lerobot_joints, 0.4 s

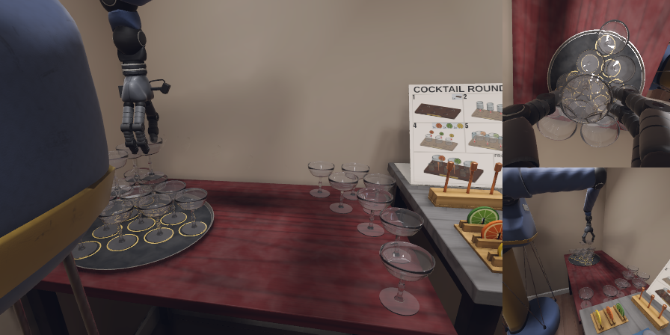R joints 101 4 -112 94 -68 9 -10, 716 145 246, 0 -1 -100, -99 -15 0, 80, tips 0 -53 177, 15 49 178, -15 49 178. Torso joints 805. Camera -13 -315 446, 92 20 -34, 21 -98 -3
{"j1.pos": 100.6, "j2.pos": 4.4, "j3.pos": -112.5, "j4.pos": 94.0, "j5.pos": -68.3, "j6.pos": 8.6, "j7.pos": -9.6, "grip.pos": 52, "thumb_x.pos": 0.0, "thumb_y.pos": -53.0, "thumb_z.pos": 176.6, "index_x.pos": 15.2, "index_y.pos": 48.8, "index_z.pos": 177.9, "middle_x.pos": -15.2, "middle_y.pos": 49.1, "middle_z.pos": 178.1, "t1.pos": 804.6}

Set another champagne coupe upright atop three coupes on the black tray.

{"j1.pos": 99.6, "j2.pos": 4.3, "j3.pos": -113.0, "j4.pos": 93.8, "j5.pos": -67.7, "j6.pos": 7.5, "j7.pos": -9.6, "grip.pos": 43, "thumb_x.pos": 0.0, "thumb_y.pos": -43.1, "thumb_z.pos": 175.9, "index_x.pos": 15.2, "index_y.pos": 41.0, "index_z.pos": 177.2, "middle_x.pos": -15.2, "middle_y.pos": 40.4, "middle_z.pos": 177.2, "t1.pos": 804.7}
